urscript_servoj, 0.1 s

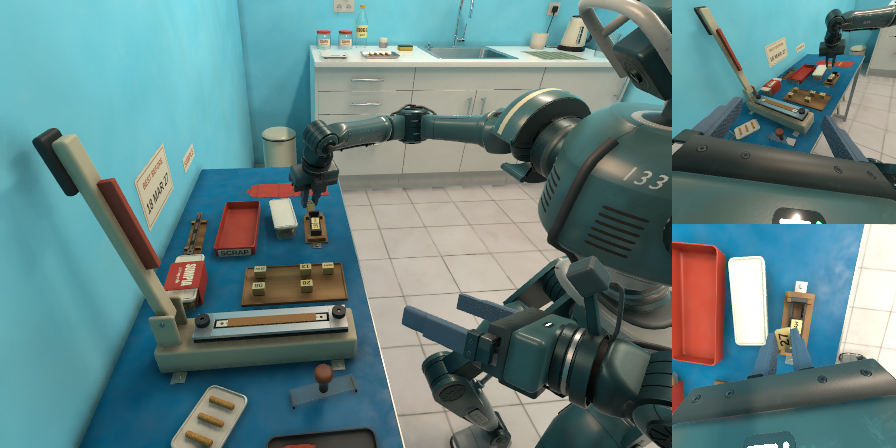R joints 60 64 -57 96 -122 101 103, 474 -448 842, 7 -34 -94, -98 -20 0, 19. L joints 19 49 -7 135 -96 53 -35, 419 124 1013, 50 -83 -24, -83 -39 -39, 110. Torso joints 299. Camera 619 391 1333, -21 -81 -55, -97 24 2
servoj([1.0456, 1.1188, -0.9992, 1.6806, -2.1256, 1.7714, 1.7990]) # right
rq_move(211) # right
servoj([0.3356, 0.8537, -0.1147, 2.3476, -1.6737, 0.9233, -0.6181]) # left
rq_move(0) # left
set_torso([0.299])

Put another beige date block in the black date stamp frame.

servoj([1.0086, 1.1449, -0.9808, 1.6116, -2.1144, 1.7865, 1.9554]) # right
rq_move(255) # right
